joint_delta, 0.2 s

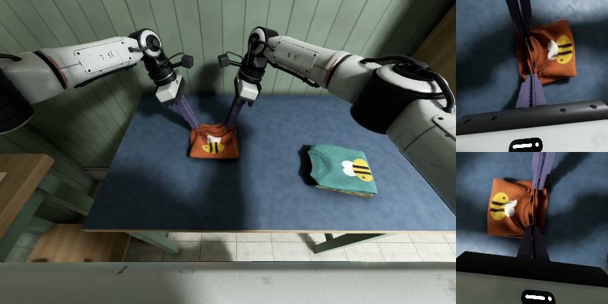R joints 84 5 -90 40 -74 80 -57, 580 -5 39, -13 32 -94, 99 3 -12, 5. L joints 87 23 -97 55 -67 77 -58, 576 115 39, -11 -33 -94, -99 -3 12, 3. Torso joints 320. Base. Head 0 54. Camera 143 0 479, 58 0 -81, 0 -100 0

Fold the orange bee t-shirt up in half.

R501512497526493485511502 L501503499503495496496497 B500500500
